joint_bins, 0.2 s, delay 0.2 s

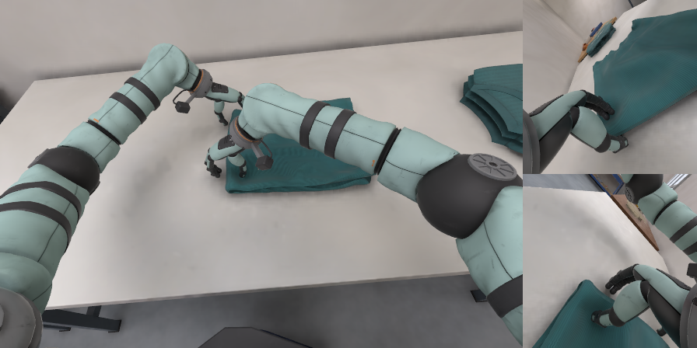R joints 94 3 -71 56 115 -66 -19, 469 225 819, 0 -1 -100, -19 98 -2, 42, tips 13 12 105, 18 67 105, 4 66 106. L joints 58 51 -26 68 112 -82 -24, 637 276 819, 4 -7 -100, -51 86 -7, 41, tips 13 -12 104, 18 -66 105, 3 -67 105. Torso joints 166. Base. Head 18 42. Camera 189 28 1269, 53 23 -81, 30 -95 -7

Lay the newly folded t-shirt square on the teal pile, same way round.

127 128 128 127 128 128 127 132 128 128 128 128 128 128 128 128 128 127 128 128 129 128 128 128 133 128 128 128 128 127 128 128 128 128 128 128 128 128 128 128
